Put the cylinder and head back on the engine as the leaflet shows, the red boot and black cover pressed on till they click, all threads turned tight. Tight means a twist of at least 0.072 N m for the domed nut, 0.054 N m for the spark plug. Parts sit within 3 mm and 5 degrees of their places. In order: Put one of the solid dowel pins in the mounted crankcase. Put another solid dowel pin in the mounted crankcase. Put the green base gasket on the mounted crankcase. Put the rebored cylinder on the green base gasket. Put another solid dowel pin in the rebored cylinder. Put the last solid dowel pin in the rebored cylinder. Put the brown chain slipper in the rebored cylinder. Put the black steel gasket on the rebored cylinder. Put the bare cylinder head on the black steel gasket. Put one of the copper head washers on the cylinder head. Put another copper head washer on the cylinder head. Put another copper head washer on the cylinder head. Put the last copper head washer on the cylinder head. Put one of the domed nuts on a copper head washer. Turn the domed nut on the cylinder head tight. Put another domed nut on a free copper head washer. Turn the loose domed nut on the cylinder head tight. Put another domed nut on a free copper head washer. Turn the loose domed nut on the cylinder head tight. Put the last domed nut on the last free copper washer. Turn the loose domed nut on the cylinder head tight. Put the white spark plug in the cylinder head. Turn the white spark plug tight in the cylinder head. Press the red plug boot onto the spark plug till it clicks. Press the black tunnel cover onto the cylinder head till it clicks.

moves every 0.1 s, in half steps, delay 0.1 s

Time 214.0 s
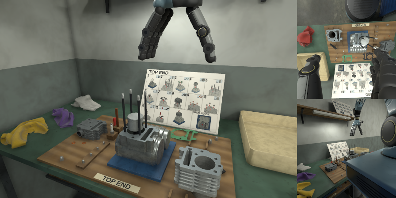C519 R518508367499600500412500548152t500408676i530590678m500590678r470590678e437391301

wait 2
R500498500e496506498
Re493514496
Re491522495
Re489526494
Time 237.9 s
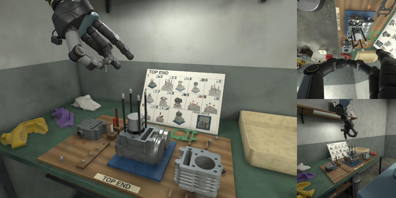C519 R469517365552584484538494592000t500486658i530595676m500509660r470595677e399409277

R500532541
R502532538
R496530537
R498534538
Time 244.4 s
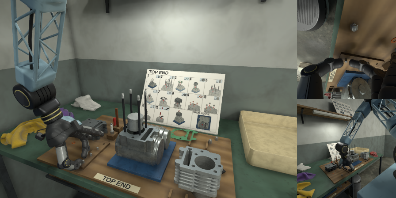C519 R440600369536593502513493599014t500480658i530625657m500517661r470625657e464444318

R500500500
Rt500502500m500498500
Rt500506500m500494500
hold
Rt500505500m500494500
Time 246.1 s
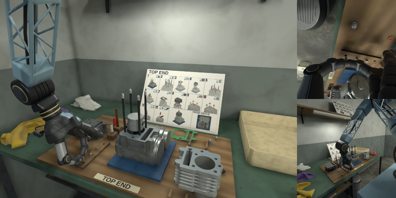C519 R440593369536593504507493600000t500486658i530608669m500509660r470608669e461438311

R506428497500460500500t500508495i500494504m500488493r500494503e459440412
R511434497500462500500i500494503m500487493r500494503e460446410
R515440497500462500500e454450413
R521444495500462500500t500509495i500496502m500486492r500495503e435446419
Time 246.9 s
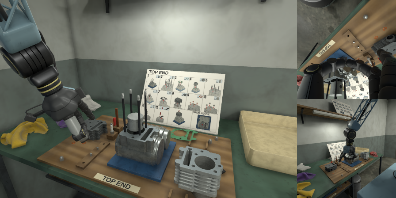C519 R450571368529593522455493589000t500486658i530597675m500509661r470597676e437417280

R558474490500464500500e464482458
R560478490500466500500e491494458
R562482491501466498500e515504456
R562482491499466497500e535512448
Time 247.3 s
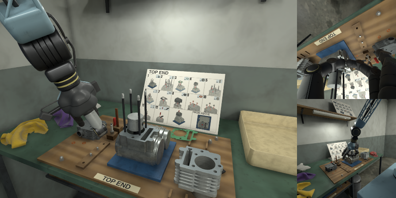C519 R461567366522593529434493575000t500486658i530595676m500509661r470595676e435415271

R565482490498464499500e550520441
R568480489500464500500e561528433
R568480487500464500500e567534427
R570482488501462498500e571542429
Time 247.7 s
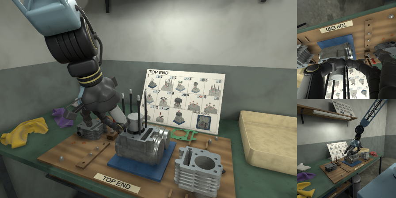C519 R474563364515593533418493556000t500486658i530595676m500509661r470595676e447421257

R572488489501460498500e575550434
R563502489500466500500e563544455
R536524492498480499500e536522497
R509534500e513504523
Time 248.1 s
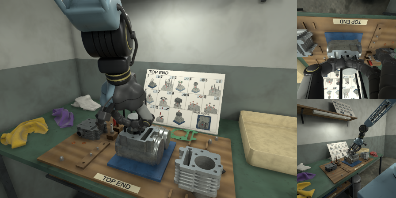C519 R486563362506593536407492536000t500486658i530595676m500509661r470595676e460429248

R498524504e499496522
Re497496510
R499500497500500500500
hold
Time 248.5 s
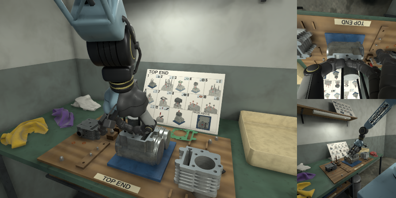C519 R486566363507593536407493536000t500486658i530595676m500509661r470595676e460429250

hold
R496506500
R492512502
R495514504
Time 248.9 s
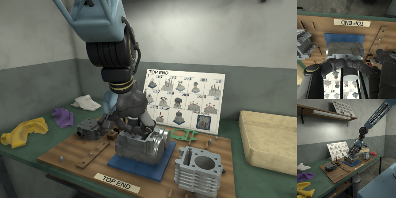C519 R485567363507593535407493536000t500486658i530595676m500509661r470595676e460429251

R499510506
R500508504
R501508503
R500510500
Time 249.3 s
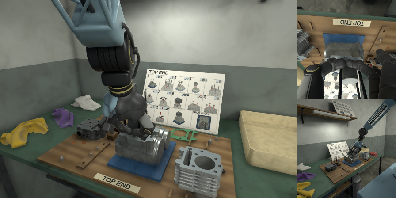C519 R485569363507593535407493536000t500486658i530595676m500509661r470595676e461429253

R500512500
R498510499
hold
R500502500
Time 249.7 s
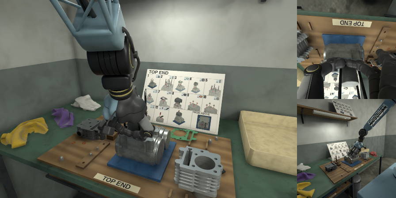C519 R485571363507593536407493536000t500486658i530595676m500509661r470595676e462429254

hold
Rt500507496m500489494
Rt500502499m500496498
R500500500t500499500m500501500
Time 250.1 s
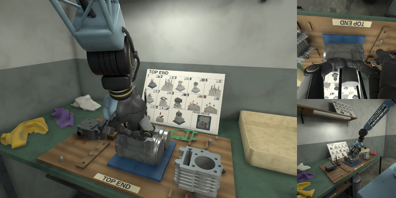C519 R485571363507593536407493536000t500486658i530595676m500509661r470595676e462429254

hold
R500496500
R498476499500504500500
R496452495500512500500t500498500i500510495m500504500r500510495
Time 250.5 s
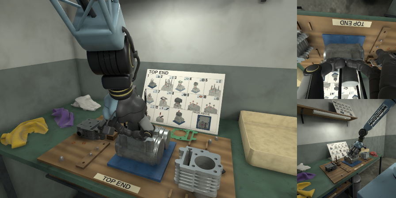C519 R485569363507593535407493536002t500485658i530595676m500510661r470595676e461429254

R491428488497530501500t500494500i500516491m500507500r500517491e433462481
R489416483496544503500t500491500i500517490m500510500r500520488e406452488
R489416483495546504500t500489500i500515490m500511499r500516489
R491424484495542504500t500488501i500511492m500511499r500512491
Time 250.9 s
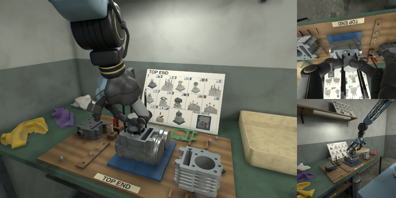C519 R483554360515594531420493559018t500477658i530613666m500519660r470615665e443420251

R490432485495540504500t500489500i500509494m500510500r500509493
R492432486496544503500t500494499i500506496r500506495e420472504
R496422491495558504500t500497500i500505496e422476514
R506418494496568507500t500499500e416474534
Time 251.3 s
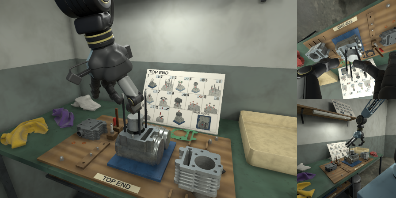C519 R482539357521595522444494582037t500468658i530622659m500529660r470624658e425413252

R510442503496558507500m500501500
R511472508497538505500
R515490510498526504500
R515492510499522502500e487498536
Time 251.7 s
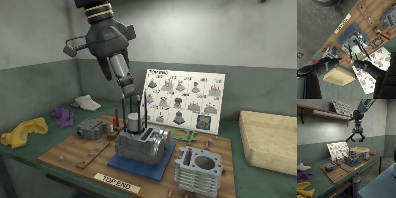C519 R485531358523596513473494596038t500468658i530624657m500529660r470624657e415410262

R512492511499522502500e505502523
R515494510499524502500e521504512
R516494509501524503500e534506505
R516498513501522503500e546510503
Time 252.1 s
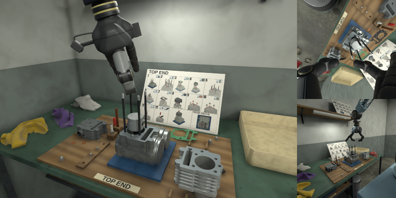C519 R487530360523597509490494599038t500468658i530624657m500529660r470624657e418411265

R520506518501522503500e563514502
R525512521499524502500e572520505
R527514522499524502500e573522508
R526514523501524503500e569524511
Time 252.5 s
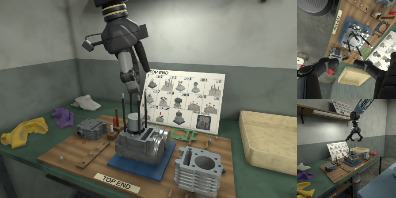C519 R492531364523597504506494600038t500468658i530624657m500529660r470624657e432414266

R524514522501524503500e567524511
R525514521501522503500e558522516
R529518527501526503500e554524527
R538524534501532503500e560530540
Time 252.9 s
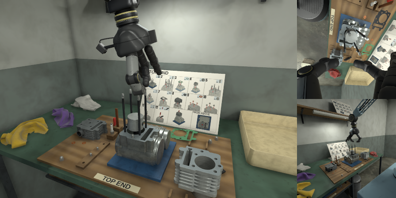C519 R497534369521598501524494597038t500468658i530624657m500529660r470624657e445419270

R547532544501538503500e566538550
R550534546503542504500e569540554
R558540552503548504500e571548562
R569546561504556505500e574558573
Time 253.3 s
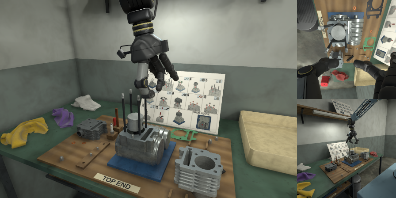C519 R507541378517598496552495585038t500468658i530624657m500529660r470624657e459428281

R580556571504564505500e576570582
R588560577506572506500e575580589
R593562580507576504500e570588593
R596566582508578502500e563594594
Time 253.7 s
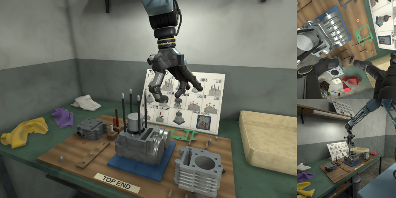C519 R525553393510599492587496550038t500468658i530624657m500529660r470624657e475445299

R595566584509578500500e555598591
R595564584512580500500e546602591
R589570578510576499500e538604585
R569590561508564498500
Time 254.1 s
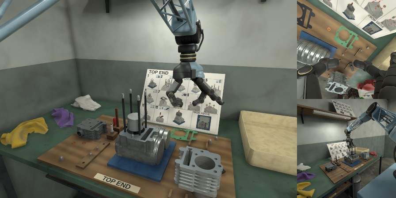C519 R543567410504600493600496496038t500468658i530624657m500529660r470624657e485466319

R541610541508548498500
R511616513506526497500
R490606492e516526500
R483584489e513516493
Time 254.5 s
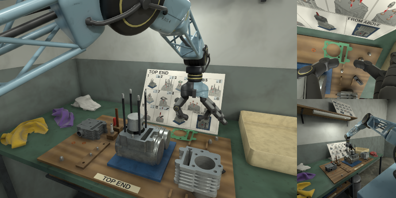C519 R547589415503600495596496474038t500468658i530624657m500529660r470625657e489479326

R490558492e509514496
R496528498
hold
hold
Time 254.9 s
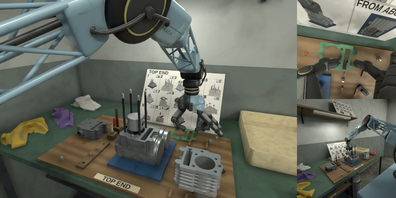C519 R546597414504600495596495474038t500468658i530624657m500529660r470625657e490481326

hold
R501512498499502502500
R501524498
R500530500
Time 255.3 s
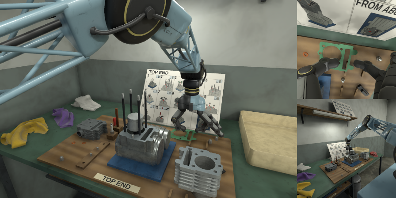C519 R546599413503600495596496473038t500468658i530624657m500529660r470625657e491483326

R499522502
R498512499
hold
hold
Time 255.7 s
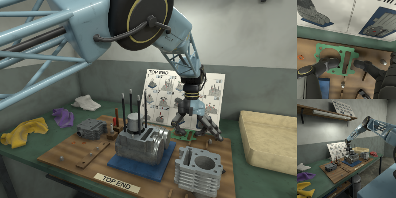C519 R546603413503600495596496473038t500468658i530624657m500529660r470625657e491484327

Rt500503500m500498500
Rt500506500m500495500
Rm500495500
Rt500504500m500495500
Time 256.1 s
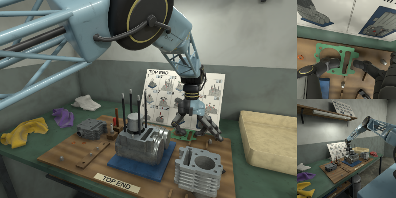C519 R546603413503600495596496473030t500472658i530624657m500526660r470625657e491484327

Rt500503500m500495500
Rm500495500
Rt500503500m500495500
Rt500501498i500499501m500495497
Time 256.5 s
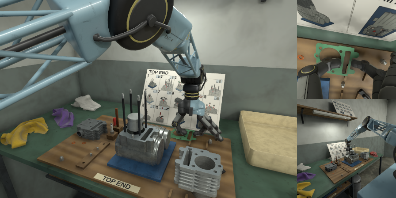C519 R546602413503600495596496473024t500474658i530624657m500521660r470625657e491484327

Ri500497503r500498502
Rt500503499i500495504m500495498r500497503
Ri500495504m500497500
Ri500496503r500497502
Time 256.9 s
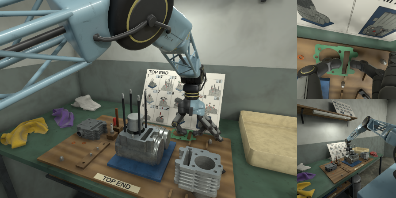C519 R546602413503600495596496473021t500475657i530620661m500519659r470622659e491484327

Rt500503499i500498502
R500500500r500498501
R500488500r500497502
R500470500
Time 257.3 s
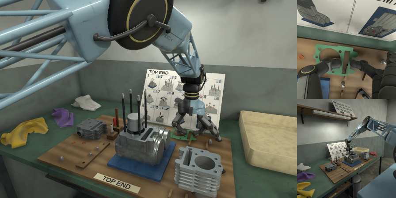C519 R546602413503600495596496473020t500475658i530618663m500519660r470619662e491483327

R500446500t500503499m500496499
R500426500e493468485
R500400500501500503500
R499378497503500504500
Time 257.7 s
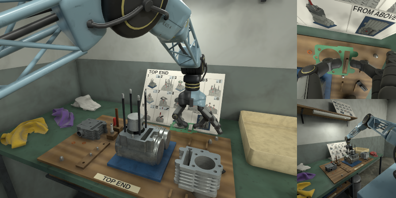C519 R546588413503600495596496473020t500476658i530618663m500519660r470617663e489477324

R497364496503500504500t500503499i500501499m500494498
R492360493e477446476
R482364483501500503500e475440466
R466370470503500504500i500499501
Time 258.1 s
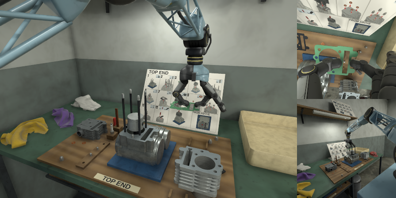C519 R545560412501600497596498473020t500475658i530618662m500518660r470617663e484464318

R447384451503500504500
R429402438503500504500
R416424424502500505500i500501499e443404416
R406438417e437408411
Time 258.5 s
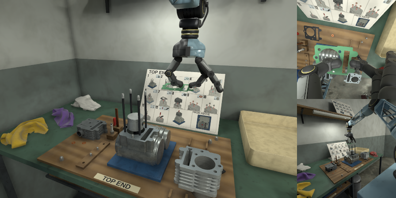C519 R531539400500600500596500473020t500475658i530617663m500518660r470617663e473445304

R402450412500500504500e427412412
R400456411500498504500i500499500e414416419
R401458414502498505500e406424426
R406462417e402432433
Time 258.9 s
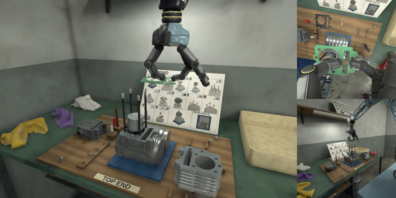C519 R511530382498600501596502474019t500475658i530617663m500518660r470617663e456427287

R418484428e415448447
R434514441500500504500
R460540465
R485550485
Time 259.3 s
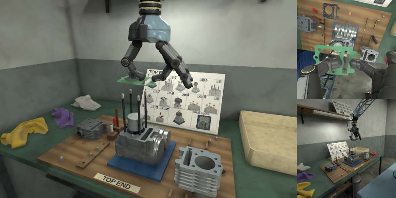C519 R498530370497600502596504474019t500475658i530617663m500518660r470617663e442419279

R497538496
R500518500
hold
R500500500
